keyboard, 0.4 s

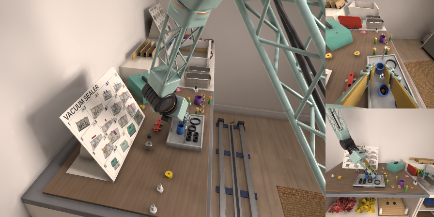R 103 599 844, 33 71 63, 89 -1 -45, 31. Base. Camera 674, 1 55 84, 100 -2 0

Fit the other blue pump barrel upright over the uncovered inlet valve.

> d1 f5 x31
